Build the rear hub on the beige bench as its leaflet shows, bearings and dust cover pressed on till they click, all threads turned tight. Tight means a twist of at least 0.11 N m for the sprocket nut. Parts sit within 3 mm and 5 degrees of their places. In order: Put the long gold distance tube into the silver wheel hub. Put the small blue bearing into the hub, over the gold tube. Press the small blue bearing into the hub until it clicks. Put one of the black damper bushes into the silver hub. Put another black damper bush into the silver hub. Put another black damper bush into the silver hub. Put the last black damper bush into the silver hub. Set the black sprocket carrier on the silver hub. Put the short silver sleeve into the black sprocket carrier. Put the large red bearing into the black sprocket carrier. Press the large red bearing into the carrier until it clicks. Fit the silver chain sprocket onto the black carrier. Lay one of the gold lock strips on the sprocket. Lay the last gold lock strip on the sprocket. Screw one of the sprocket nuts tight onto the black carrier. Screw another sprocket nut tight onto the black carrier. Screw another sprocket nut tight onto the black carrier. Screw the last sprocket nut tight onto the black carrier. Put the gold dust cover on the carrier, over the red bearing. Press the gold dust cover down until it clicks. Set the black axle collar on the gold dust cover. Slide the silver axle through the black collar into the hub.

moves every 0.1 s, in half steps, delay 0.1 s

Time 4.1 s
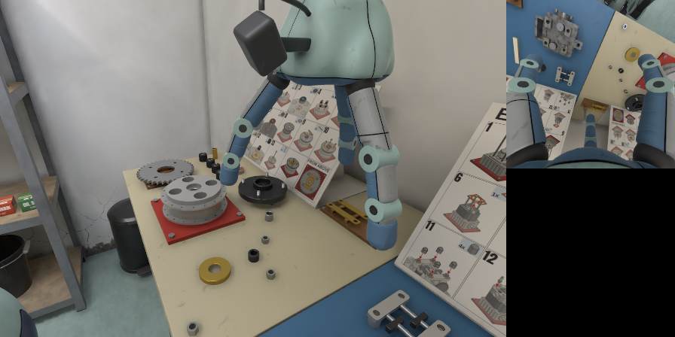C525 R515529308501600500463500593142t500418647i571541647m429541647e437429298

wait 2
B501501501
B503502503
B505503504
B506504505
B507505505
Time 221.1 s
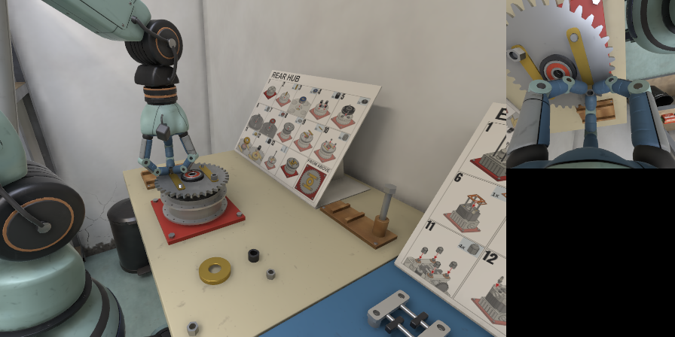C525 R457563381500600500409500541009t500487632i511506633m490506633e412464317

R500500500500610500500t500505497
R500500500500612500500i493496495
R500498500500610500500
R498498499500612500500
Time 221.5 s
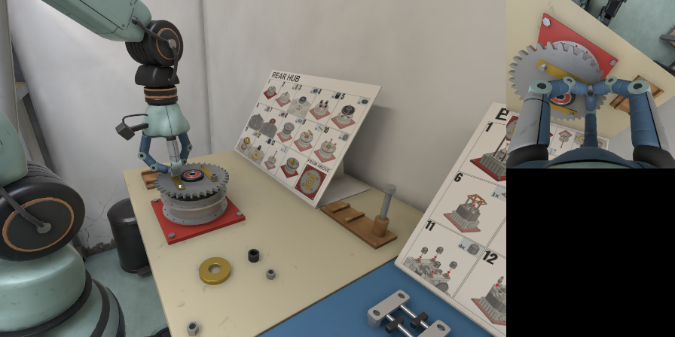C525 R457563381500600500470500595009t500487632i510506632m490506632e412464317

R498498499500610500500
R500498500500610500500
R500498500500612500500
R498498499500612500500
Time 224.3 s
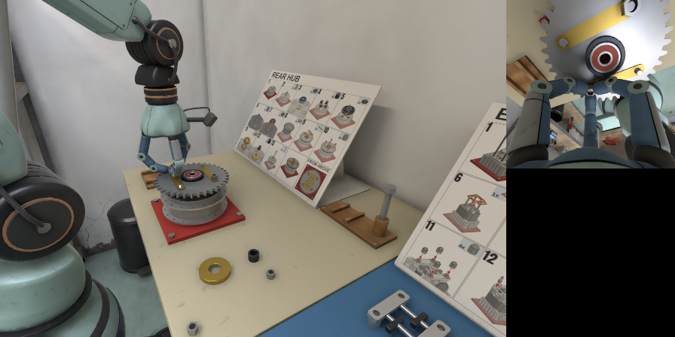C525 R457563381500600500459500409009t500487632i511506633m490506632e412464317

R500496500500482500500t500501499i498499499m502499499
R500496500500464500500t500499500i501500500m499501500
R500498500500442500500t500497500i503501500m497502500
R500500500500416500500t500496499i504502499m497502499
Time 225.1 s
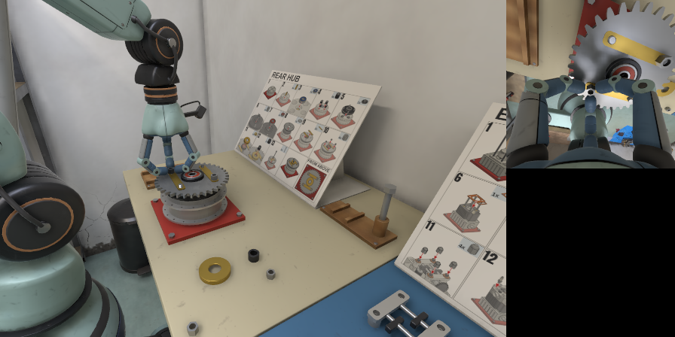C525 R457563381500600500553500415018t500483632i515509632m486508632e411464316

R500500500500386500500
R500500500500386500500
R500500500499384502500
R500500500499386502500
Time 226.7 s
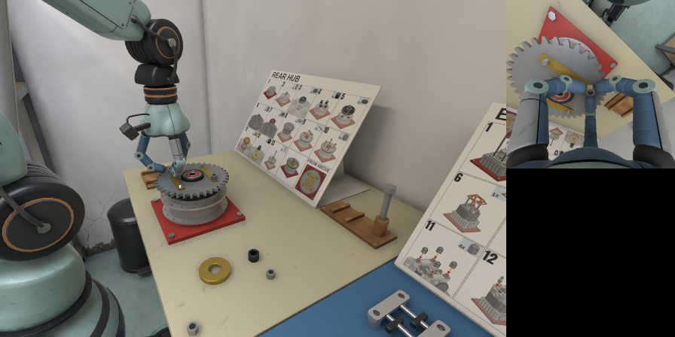C525 R457563381500600500424500565018t500483632i515509632m485508632e411464317

R500500500500390500500
R500500500500408500500
R500500500500430500500
R500500500500462500500
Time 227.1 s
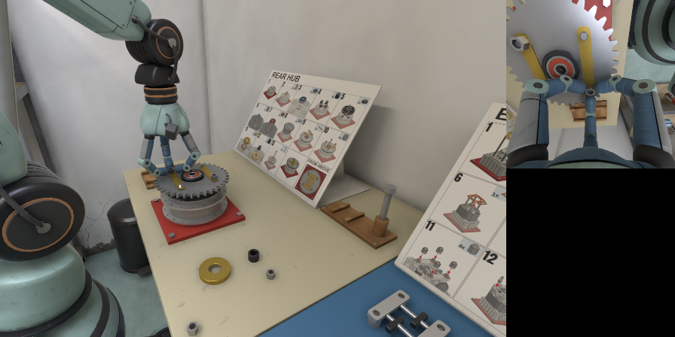C525 R457563381500600500400500496018t500483632i515509632m485508632e412464317

R500500500500486500500
hold
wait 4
R500502500
hold
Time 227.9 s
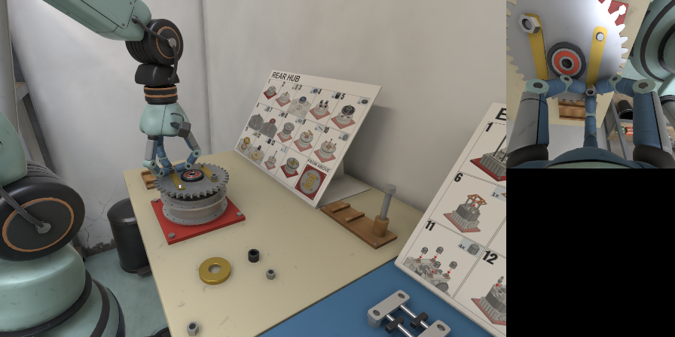C525 R457563381500600500401500485018t500483632i515509632m485508632e412464317

hold
hold
R500500500500504500500t500505500i496498500m504498500
R500500500500510500500
R500500500500516500500t500505500i496498500m504498500
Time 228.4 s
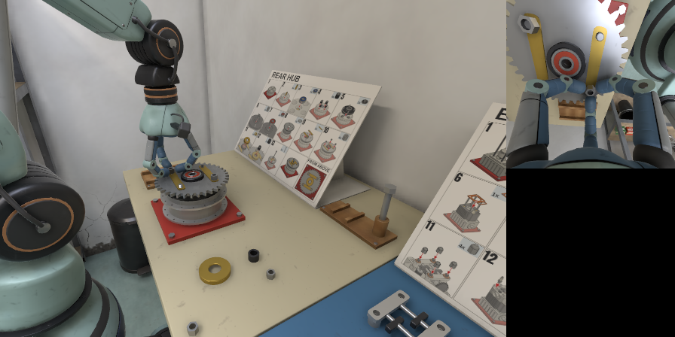C525 R457563381500600500401500487014t500485632i513508633m487508633e412464317

R500500500500526500500t500499500i496497500m504498500
R498500499500548500500t500500499i499499499m501499499
R498500499500572500500t500502498i496498497m503498497
R500500500498590499500t500506497i494497495m506496495
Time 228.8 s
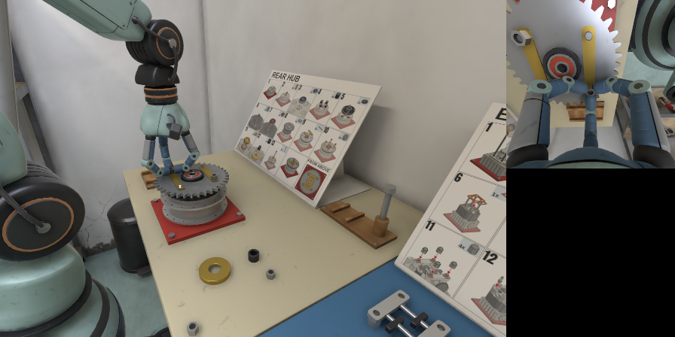C525 R457563381500600500401500516011t500486633i512506633m489507633e411464317

R500500500498604499500t500506497m507496495
R500500500500610500500i494497496
R500500500500612500500
R500498500500612500500
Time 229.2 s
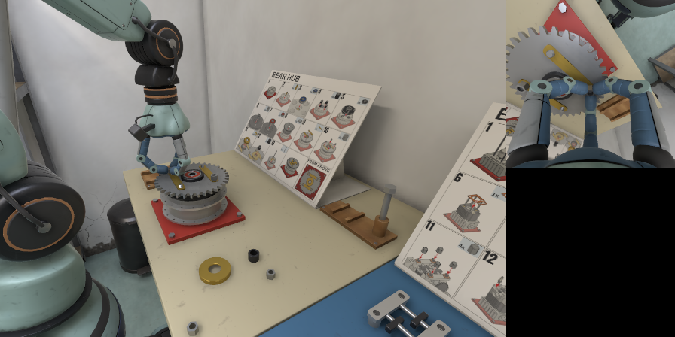C525 R457563381500600500441500581009t500487632i511506632m489506632e412464317

R500498500500612500500
R500500500500610500500
R500500500498612499500
R498498499498610499500
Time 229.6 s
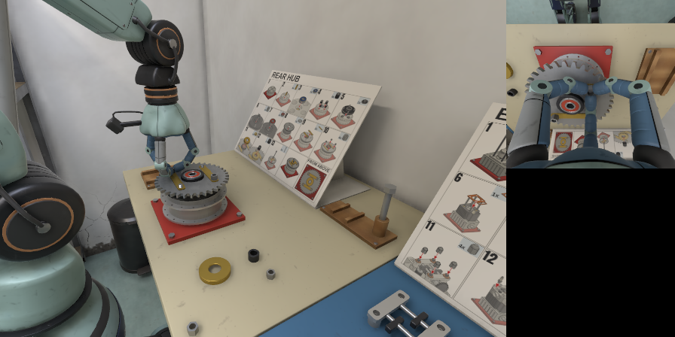C525 R457563381500600500520500598009t500487632i511506632m489506632e412464317

R498498499501612498500
R500498500501614498500
R500498500500612500500
R500500500500612500500m506495495
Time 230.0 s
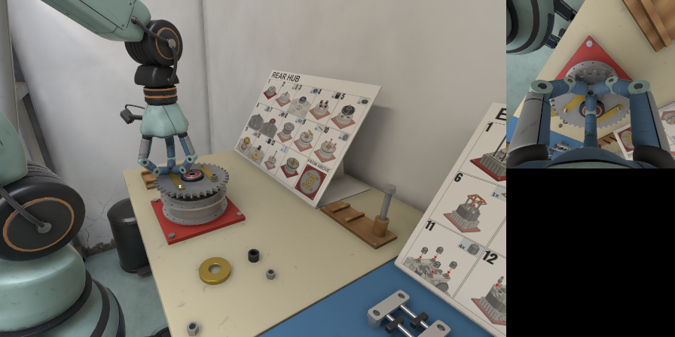C525 R457563381501600500587500550009t500488632i511506632m489507632e412464317

R500498500500610500500
R498498499500610500500
R498498499500612500500
R500498500500614500500
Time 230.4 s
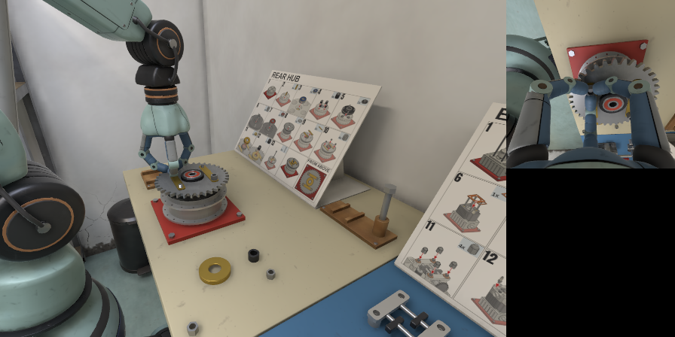C525 R457563381500600500595500470009t500488632i511506632m489506632e412464317

R500498500498612499500
R500498500500612497500
R500498500500612497500
R498498499500612500500
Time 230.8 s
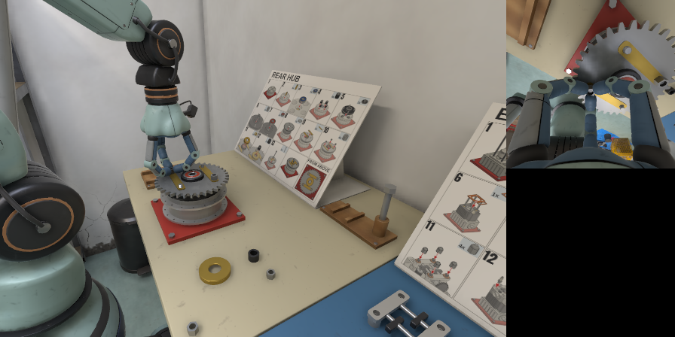C525 R457563381500600500551500414009t500488632i511506632m489506632e412464317

R500498500500610500500
R500498500500592500500
R500498500500570500500
R500498500500540500500
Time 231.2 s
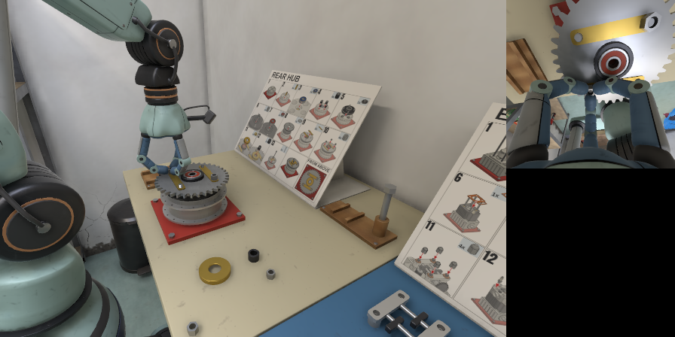C525 R457563381500600500469500405009t500487632i511506632m489506632e411464317

hold
hold
hold
hold
hold
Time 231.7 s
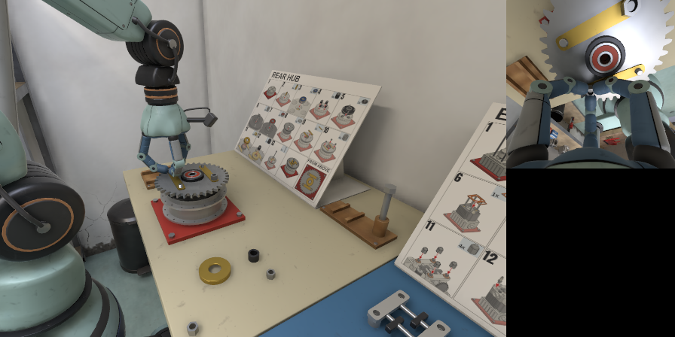C525 R457563381500600500459500409009t500487632i511506632m489506632e411464317

hold
R500496500
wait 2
R500498500500494500500t500503498i495498497m504496497
R500498500500482500500t500501499i498499499m501499499
R500496500500462500500t500499500i501500500m499501500
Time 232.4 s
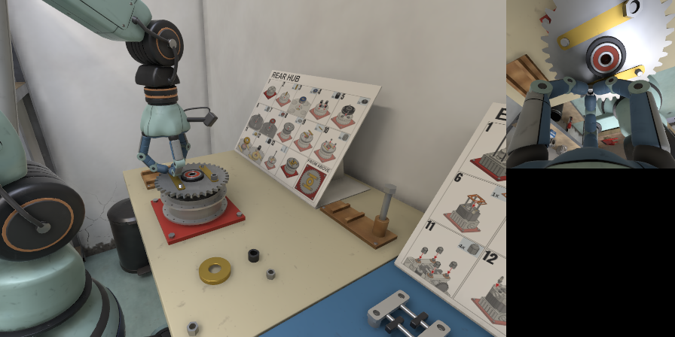C525 R457563381500600500464500407009t500487632i511507632m489506633e412464317

R500498500500442500500t500497500i503501500m498502500
R498500499500416500500t500496500i504502500m497502500
R498500499500394500500
R500500500500388500500i502501500m498501500
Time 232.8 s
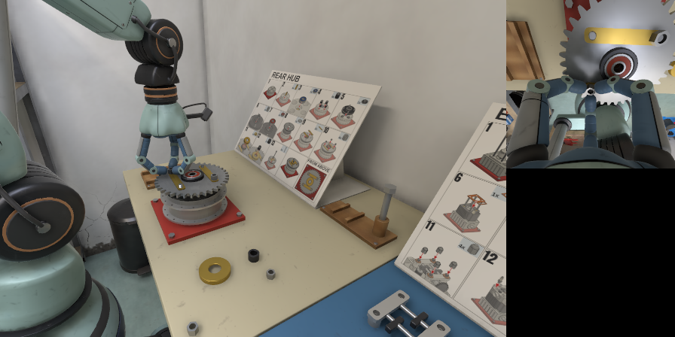C525 R457563381500600500524500403017t500483633i514508633m486508633e411464316

R500500500500386500500
R500500500500386500500
R500500500502384501500
R500500500500384503500
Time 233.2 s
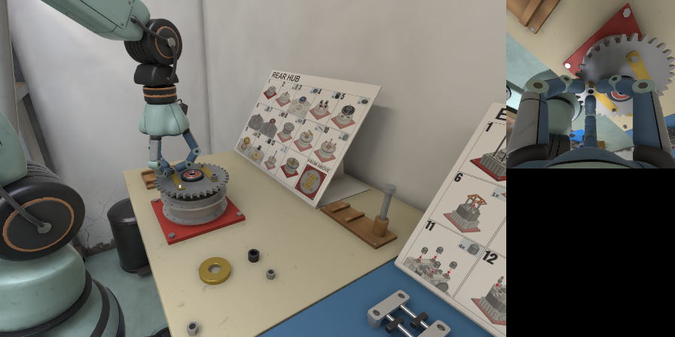C525 R457563381500600500589500455018t500483632i515508633m485508633e411464316

R500500500499386502500
R500500500500386500500
R500500500500384500500
R500500500500386500500
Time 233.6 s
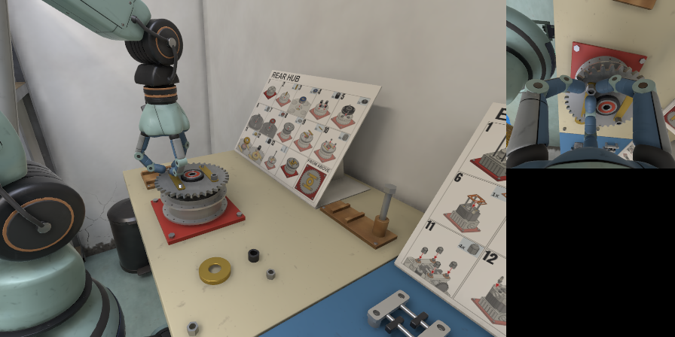C525 R457563381500600500592500539018t500483632i515508633m485508633e411464316

R502500501500386500500
R500500500500386500500
R500500500499386502500
R500500500499386502500
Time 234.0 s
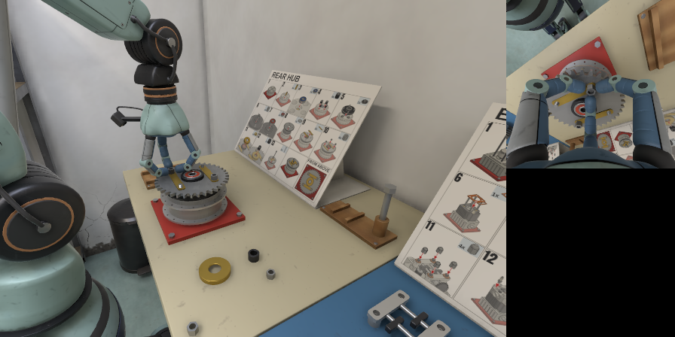C525 R457563381500600500530500595018t500483632i515508633m485508633e412464316

R500500500502386501500
R500500500502384501500
R500500500500384500500
R500500500500384500500
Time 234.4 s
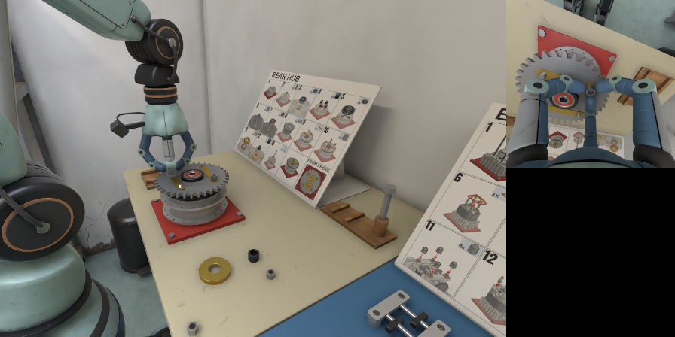C525 R457563381500600500447500585018t500483632i515508633m485508633e411464317

R500500500500384500500
R500500500500384500500
R500500500500388500500
R500500500500404500500
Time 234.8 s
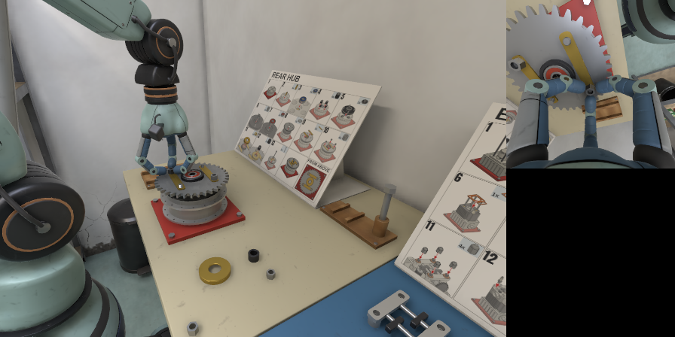C525 R457563381500600500401500516018t500483632i515508633m485508633e412464317

R500500500500428500500
R500500500500460500500
hold
hold
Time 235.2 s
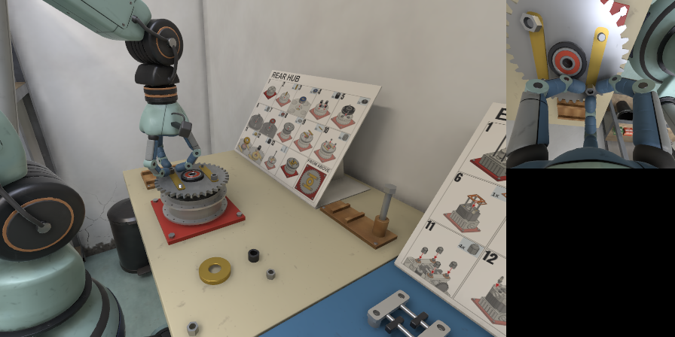C525 R457563381500600500402500482018t500483632i515508633m485508633e412464317

hold
hold
hold
R500502500
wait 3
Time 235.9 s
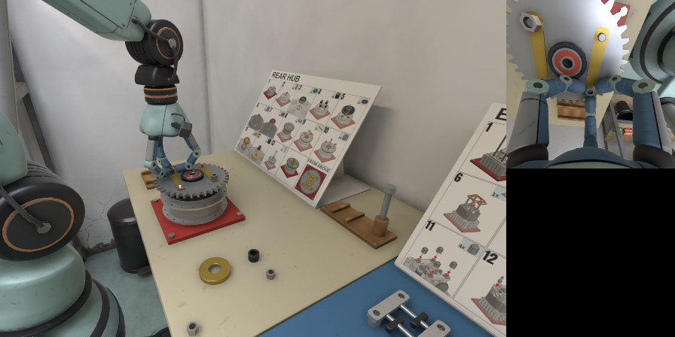C525 R457563381500600500402500482018t500483632i515508633m485508633e412464317

R500500500500504500500t500505500i496498500m504498500
R500500500500508500500
R500500500500516500500t500505500i496498500m505498500
R500500500500528500500t500499500i496497500m505497500
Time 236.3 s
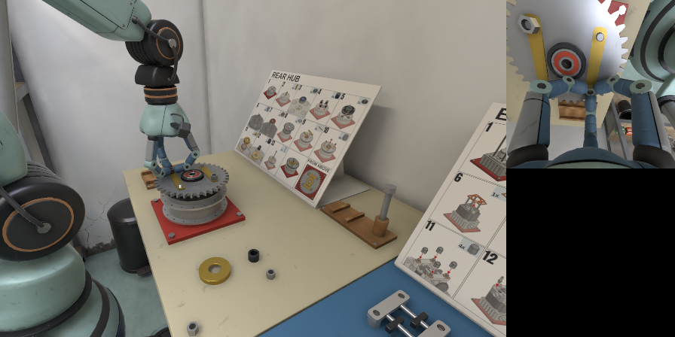C525 R457563381500600500401500489011t500487633i512507633m488507633e412464317

R500500500500548500500t500500499i499499499m501499499
R500500500500570500500t500507495i491495493m508494493
R500500500500594500500t500514491i483492486m516490485
R500500500500608500500t500517488i479489480m520488480
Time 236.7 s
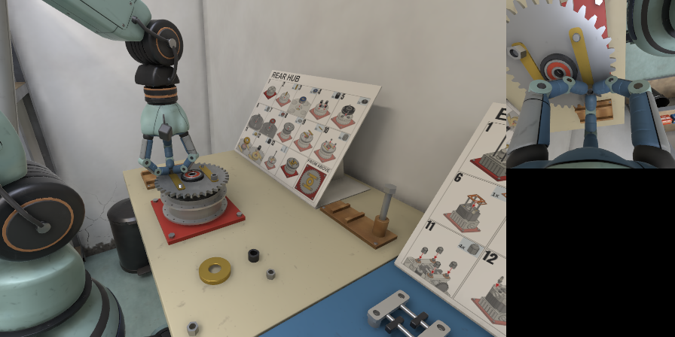C525 R457563381500600500408500539008t500488632i510506632m489506632e412464317

R500500500498616499500i480489481
R500500500498618499500i481488482
R500498500500620500500
R500498500500620500500
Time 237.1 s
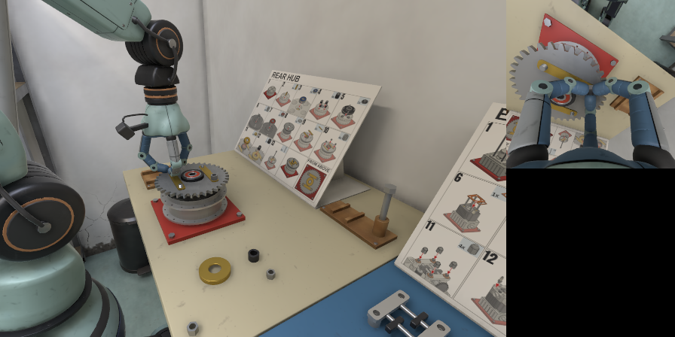C525 R457563381500600500471500596008t500488632i510506632m489506632e412464317

R500500500500616500500
R500498500500618500500
R500498500500616500500
R500498500498616499500
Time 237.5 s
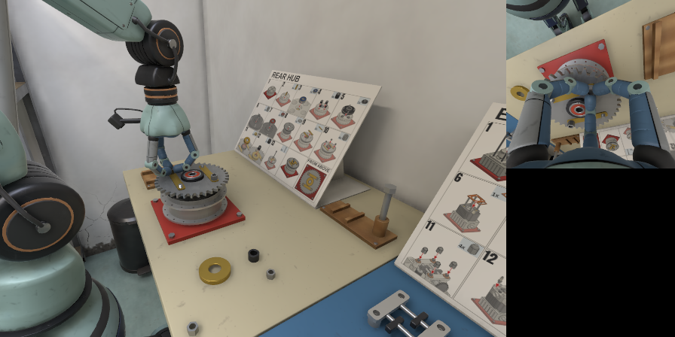C525 R457563381500600500554500584008t500488632i510507632m489506632e412464317

R500498500498618499500
R500498500501618498500
R500498500501618498500
R498498499500614500500
